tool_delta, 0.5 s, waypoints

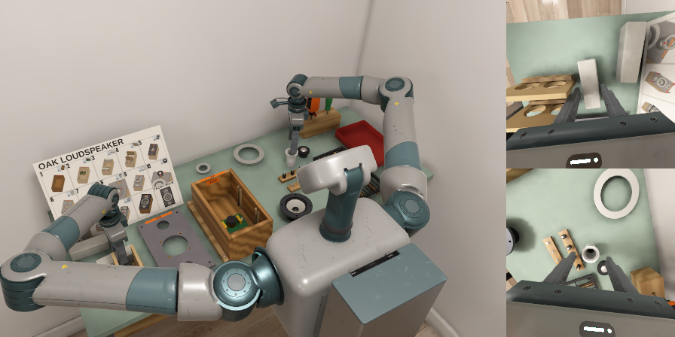R 177 1081 1323, 0 100 0, -1 0 100, 75. L -400 1149 839, 0 100 0, -58 0 82, 50. Base. Camera 1990, 1 68 74, 100 -2 0

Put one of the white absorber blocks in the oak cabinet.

R500500500 L500500500500500500494
